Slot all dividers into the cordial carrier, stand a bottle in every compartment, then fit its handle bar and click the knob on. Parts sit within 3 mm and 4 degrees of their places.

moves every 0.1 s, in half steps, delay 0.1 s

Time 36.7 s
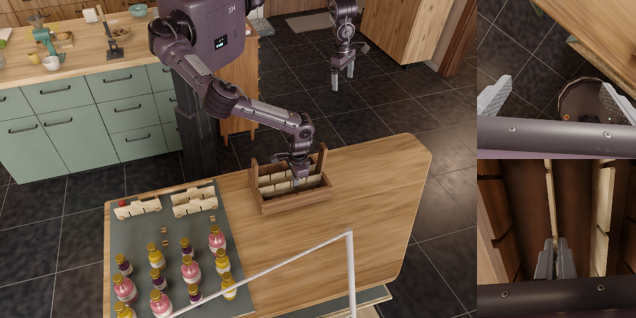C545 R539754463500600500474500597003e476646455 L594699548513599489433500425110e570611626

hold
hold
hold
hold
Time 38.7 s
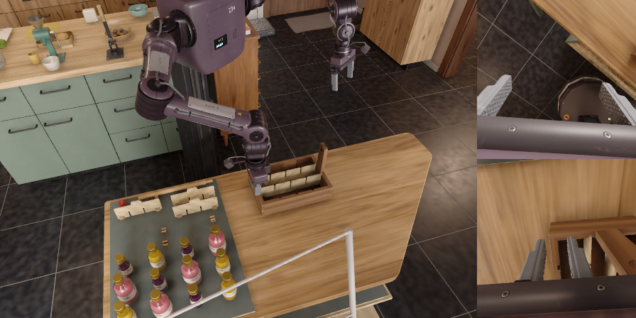C545 R495731436500600500474500597026e428629435 L594699548513599489433500425110e570611625

R392516504
R395514518
R397514528
R399514538
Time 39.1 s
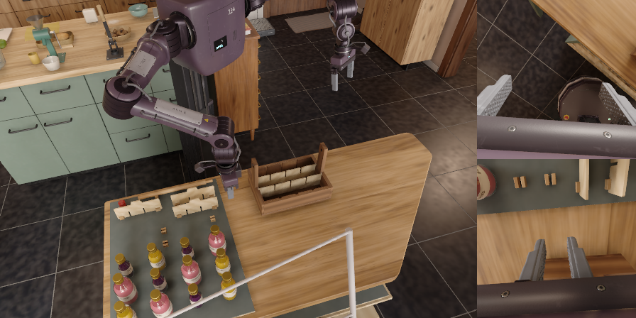C545 R475735437500600500474500597026e412629437 L594699548513599489433500425110e570612626

R402514545
R404514551e423490537
R408512553
R418510549
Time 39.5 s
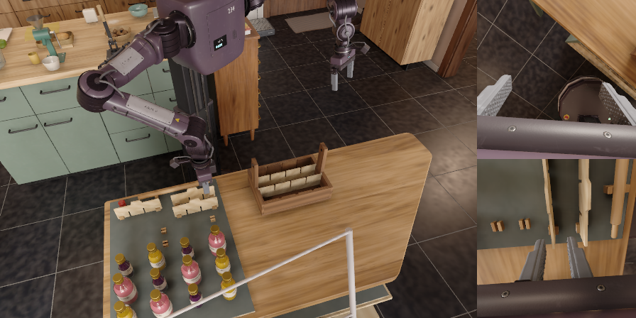C545 R454738447500600500474500597026e393628445 L594699548513599489433500425110e570611625

R435508540
R461504525
R482502511
hold
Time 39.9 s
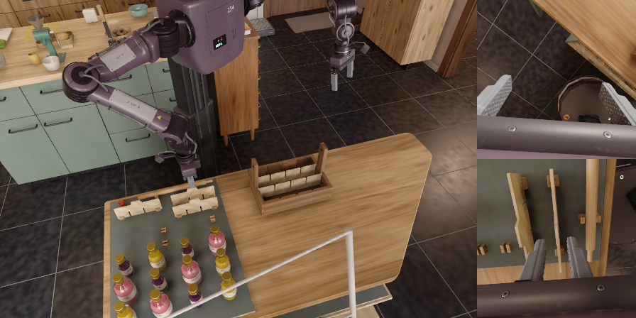C545 R441739454500600500474500597026e380626454 L594699548513599489433500425110e570611625

hold
R500500502500502500500
hold
hold
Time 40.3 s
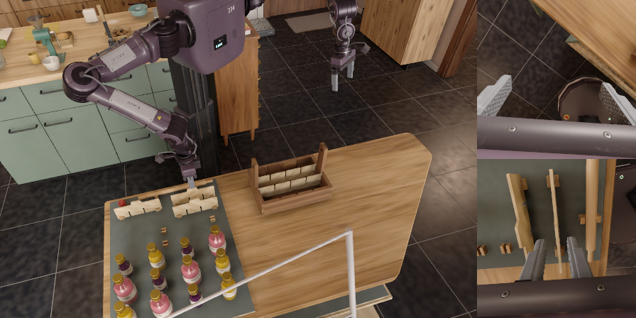C545 R442740454500600500475500597026e380626453 L594699548513599489433500425110e570611625

R498524502
R498548500
R498554500
R498546502
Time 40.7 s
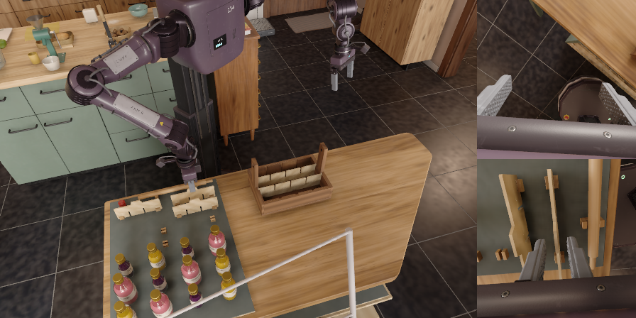C545 R442746454500600500475500597026e384627451 L594699548513599489433500425110e570611625

R500526502
hold
R498498502
hold
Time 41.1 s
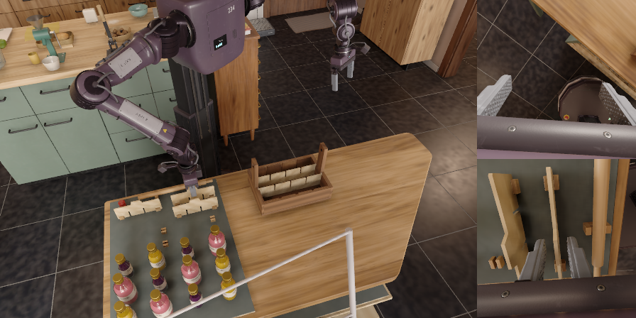C545 R442751454500600500475500597026e388629448 L594699548513599489433500425110e570611625

hold
hold
hold
R500500502
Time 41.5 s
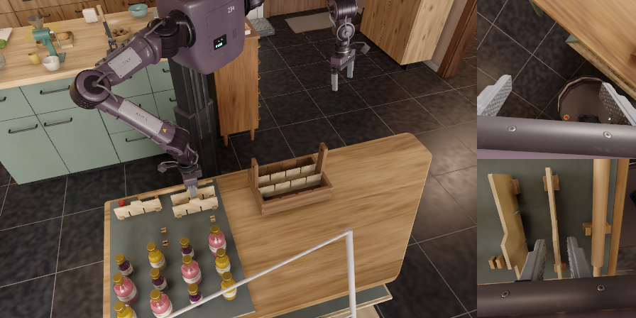C545 R442751454500600500475500597026e387629448 L594699548513599489433500425110e570611625

hold
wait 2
R500498502500500500474
hold
hold
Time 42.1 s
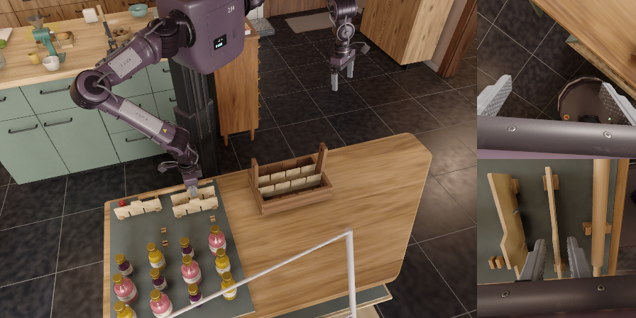C545 R442751454500600500475500597026e388629448 L594699548513599489433500425110e570611625

hold
hold
hold
hold
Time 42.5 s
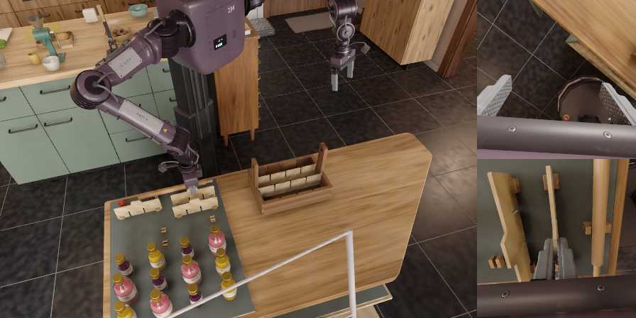C545 R442751454500600500475500597003e388629448 L594699548513599489433500425110e570611625

hold
R498486500
R498462500
R508444508500496500500
R527438519500488500500
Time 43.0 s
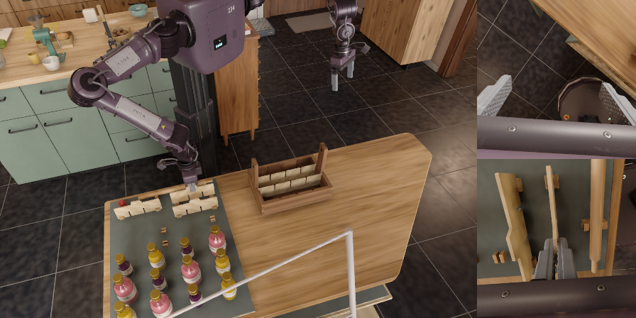C545 R443744455500600500473500596003e384627451 L594699548513599489433500425110e570611625

R547448530500478500500
R565464540500470502500
R578478547500466502500
R582486549500464500500
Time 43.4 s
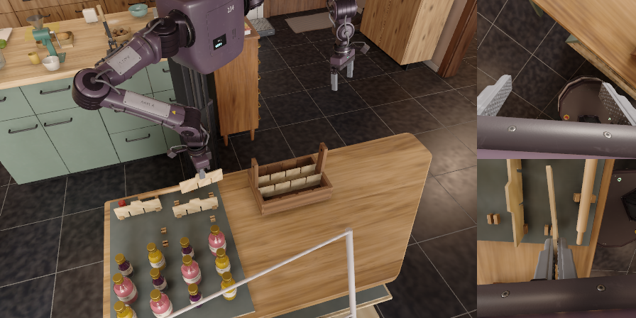C545 R456736463500600500454500589003e394629444 L594699548513599489433500425110e570611625

R578490549500464500500
R576492551500464500500
R576492549500464498500
R576492549500466498500
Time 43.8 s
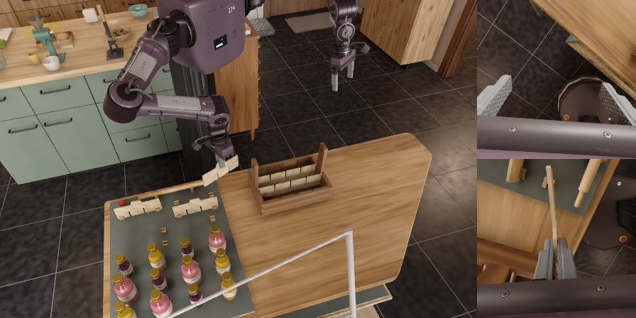C545 R473734473500600500431500573003e417634436 L594699548513599489433500425110e570611625

R578492549500466500500e618510492
R578494549500464500500e618506502
R580494545500464500500
R578492543500464500500
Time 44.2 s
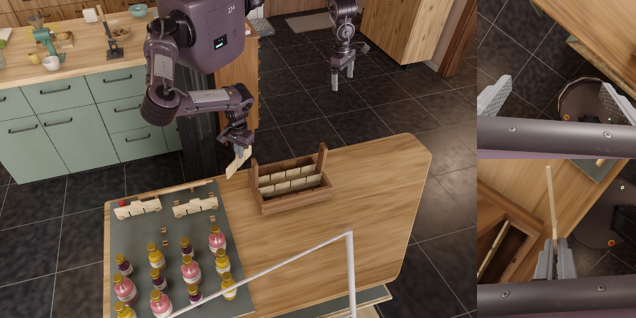C545 R489733483500600500416500554003e436635436 L594699548513599489433500425110e570611625

R577492537500466498500
R579492529500466498500
R581492521502464500500
R580492511500464500500
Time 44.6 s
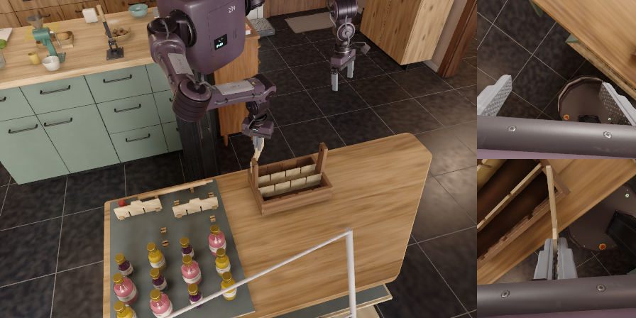C545 R509731491499600500404499526003e461636443 L594699548513599489433500425110e570611625

R582492497500464498500e561486530
R585494483500464498500e553482528
R585492465500466498500e549480528
R582492449500468498500
